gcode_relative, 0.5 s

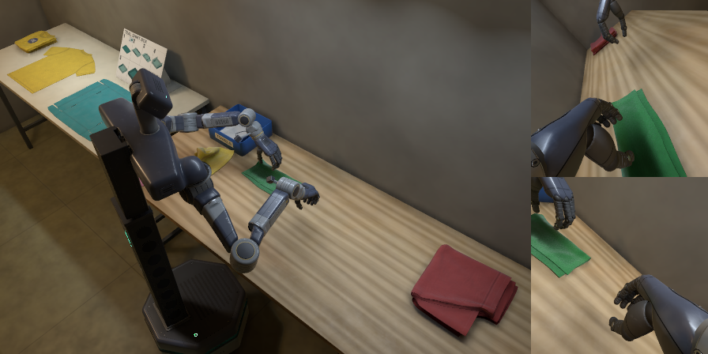R 474 -300 939, 4 2 -100, 93 36 4, 23, tips 15 28 124, 21 66 125, 4 66 126, -13 66 122, -27 68 110. L 507 25 892, -1 1 -100, -35 94 1, 58, tips 15 -10 124, 21 -83 125, 4 -83 125, -13 -84 122, -28 -86 109. Base. Camera -253 -1320 2305, 35 63 -69, 84 -53 -6

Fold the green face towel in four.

T1 G91 G1 X-7.0 Y-8.2 Z-0.5 A0.0 B-0.7 C-0.6 S23.5
T2 G91 G1 X-0.2 Y-9.8 Z-8.2 A-0.2 B-0.7 C-4.8 S57.7
